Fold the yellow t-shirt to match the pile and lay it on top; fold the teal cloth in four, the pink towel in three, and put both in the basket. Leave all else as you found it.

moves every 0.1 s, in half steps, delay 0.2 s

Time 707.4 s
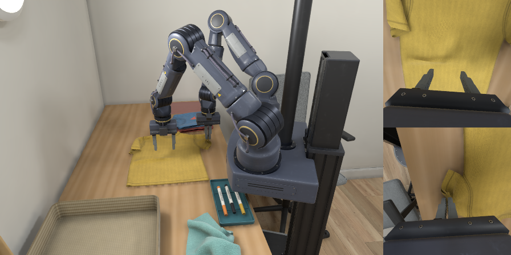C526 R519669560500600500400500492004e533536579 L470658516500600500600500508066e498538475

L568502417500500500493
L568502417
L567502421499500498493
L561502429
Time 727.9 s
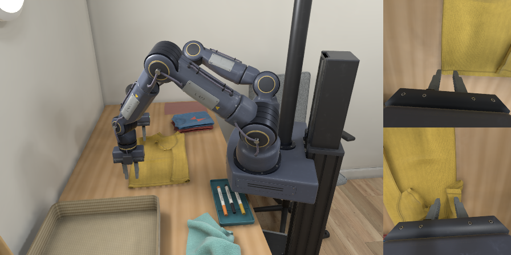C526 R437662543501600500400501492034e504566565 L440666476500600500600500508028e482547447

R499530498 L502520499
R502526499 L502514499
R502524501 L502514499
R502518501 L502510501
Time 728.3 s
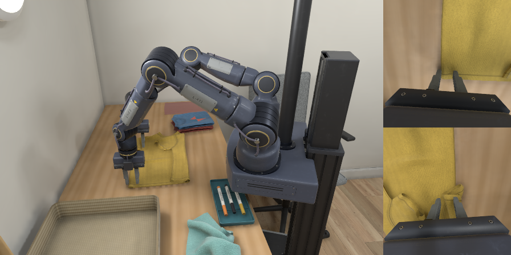C526 R436670541500600500400500492031e501572563 L440672476500600500600500508028e479551448

R502512501 L502506499
R502506499
hold
hold
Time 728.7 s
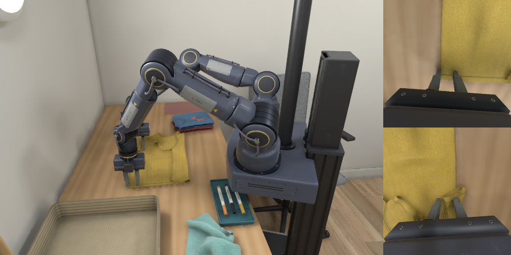C526 R436673542500600500400500492031e500574563 L440674476500600500600500508028e479552449

R504502499500500500496 L502502499500500500494
hold
hold
hold
hold
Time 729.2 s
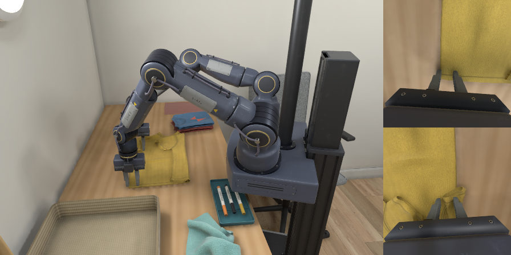C526 R436673542499600500400499492031e500574563 L440674476500600500600500508026e479552449

hold
R504502501499500498495 L502502499500500500495
hold
R504502501500500500497
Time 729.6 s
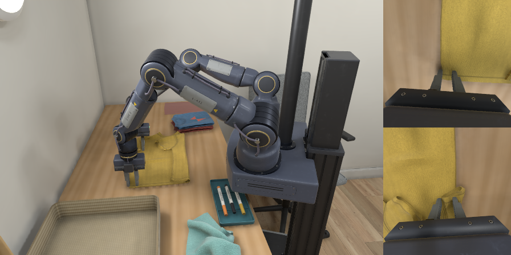C526 R436673542499600500400499492022e500574563 L440674476500600500600500508018e479552449

hold
hold
hold
R502502499501500498496 L500502500501500502495
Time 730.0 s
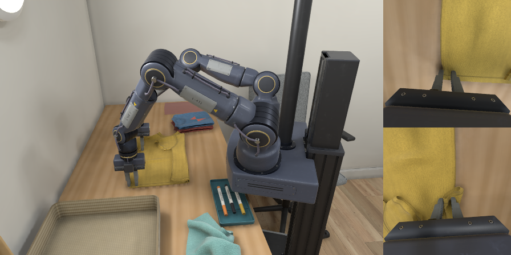C526 R436673542499600500400499492019e500574563 L440674476500600500600499508018e479552449

hold
hold
hold
hold
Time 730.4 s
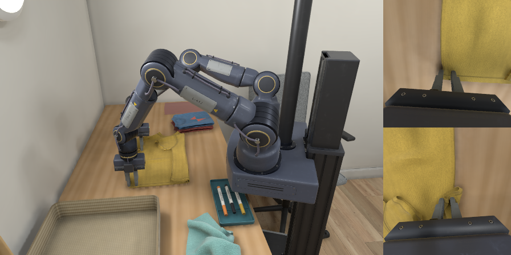C526 R436673542500600500400500492015e500574563 L440674476500600500600500508014e479552449

L502502499
R504502501500500500495 L502502499500500500496
hold
R504502499500500500495
R504502499499500498504
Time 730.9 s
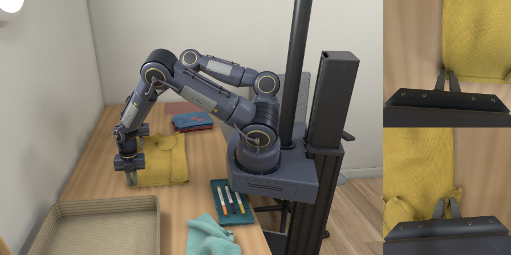C526 R436673542500600500400500492015e500574563 L440674476500600500600500508010e479552449

hold
hold
hold
R504502501500498500504 L502502499500500500497
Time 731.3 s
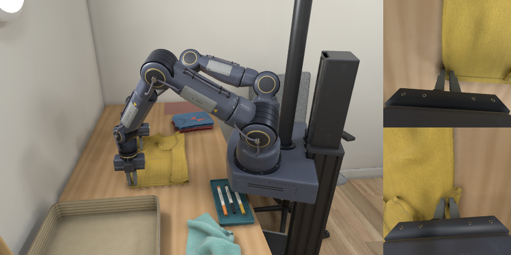C526 R436673542500600500400500492010e500574563 L440674476500600500600500508010e479552449

hold
R504502499500500500490 L502502499500500500497
hold
R504502501499500498504
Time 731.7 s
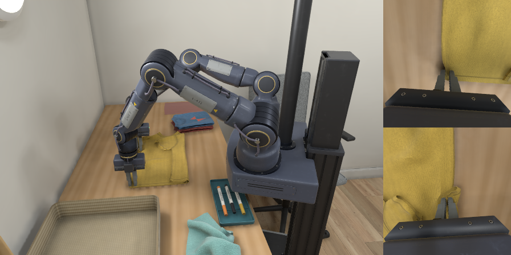C526 R436673542499600500400499492004e500574563 L440674476500600500600500508010e479552449

hold
hold
R502498499500500500500 L502498499
hold
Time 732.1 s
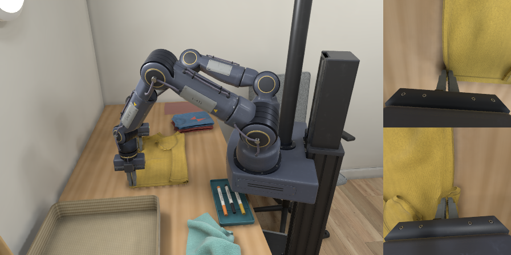C526 R436673542500600500400500492006e500574563 L440674476500600500600500508005e479552449

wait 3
R502500499500500500495 L502502499500500500495
hold
hold
R502500501
R501492504 L502500499
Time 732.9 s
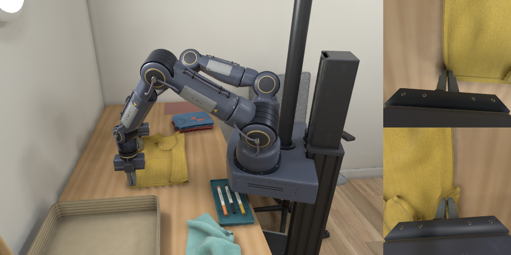C526 R436673542500600500400500492006e500574563 L440674476500600500600500508003e479552448

R501482504 L504496501
R500470506 L506490500
R498458509 L508486500
R497454511 L509484502
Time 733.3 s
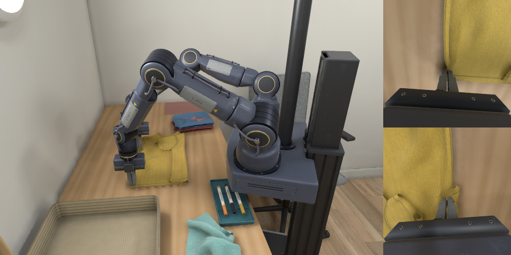C526 R436671542500600500400500492004e501573563 L441674476501600500600499508003e479552448

R497456511 L509486502
R498466509 L506488500
R500474506 L506490500
hold
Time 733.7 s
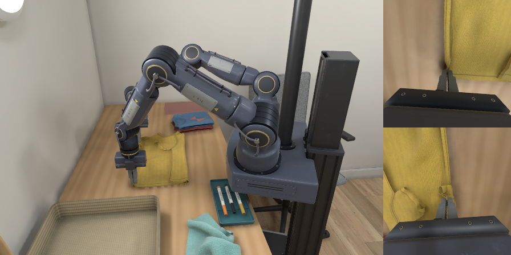C526 R435662545500600500400500492004e503568565 L442671476500600500600500508003e481549448

hold
R502500499
R502498499
hold
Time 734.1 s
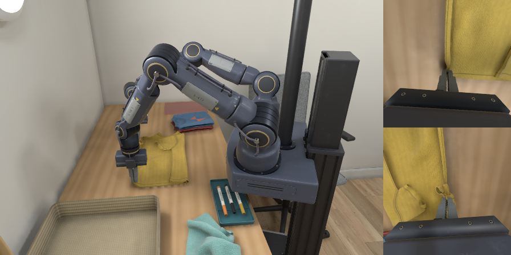C526 R434659545500600500400500492004e503567565 L443670476500600500600500508003e481548448

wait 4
R502492501 L504498501
R504486505 L506494500
R504476507 L511490501
R505470509 L513488501
R505464511 L513488501
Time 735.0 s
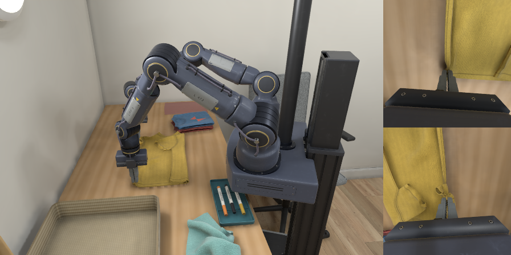C526 R435657546500600500400500492004e504565565 L443669476501600500600499508003e482547448

R506464513 L515486500
R505468511 L515488502
R508474508 L515490502
R513480509 L515490500
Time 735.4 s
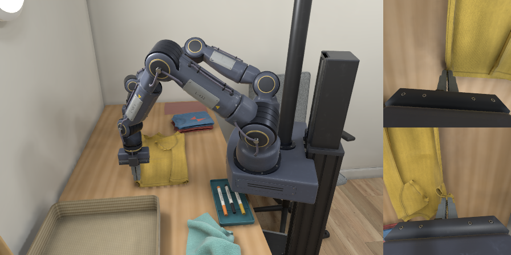C526 R435651548500600500400500492004e506562567 L446667476500600500600500508003e483545448

R517484508 L515490500
R521488507 L517492501
R527488507 L519492501
R533490507 L519492501
